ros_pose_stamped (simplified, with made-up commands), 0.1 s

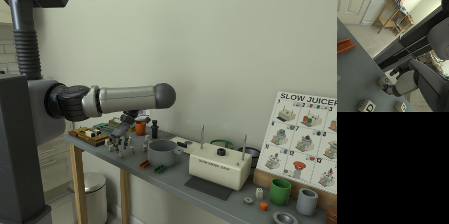R 293 -186 884, 0 0 -100, -95 30 0, 17, tips 12 19 104, 13 59 105, 5 37 62, -8 34 55. Base. Camera -548 -673 1331, 91 30 -28, 32 -95 2
pose: {position: {x: 0.2928, y: -0.1860, z: 0.8835}, orientation: {x: -0.590, y: 0.807, z: 0.001, w: 0.000}}
gripper: {position: 0.0167}
thumb: {thumb_x: 0.0125, thumb_y: 0.0187, thumb_z: 0.1045}
index: {index_x: 0.0130, index_y: 0.0594, index_z: 0.1052}
middle: {middle_x: 0.0053, middle_y: 0.0365, middle_z: 0.0622}
ring: {ring_x: -0.0083, ring_y: 0.0343, ring_z: 0.0552}
base: {forward: 0.0000, left: 0.0000, turn_left: 0.000}

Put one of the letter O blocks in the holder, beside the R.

pose: {position: {x: 0.2921, y: -0.1859, z: 0.8700}, orientation: {x: -0.588, y: 0.809, z: 0.001, w: 0.000}}
gripper: {position: 0.0089}
thumb: {thumb_x: 0.0125, thumb_y: 0.0227, thumb_z: 0.1045}
index: {index_x: 0.0130, index_y: 0.0554, index_z: 0.1052}
middle: {middle_x: 0.0053, middle_y: 0.0365, middle_z: 0.0632}
ring: {ring_x: -0.0083, ring_y: 0.0333, ring_z: 0.0552}
base: {forward: 0.0000, left: -0.0001, turn_left: 0.000}
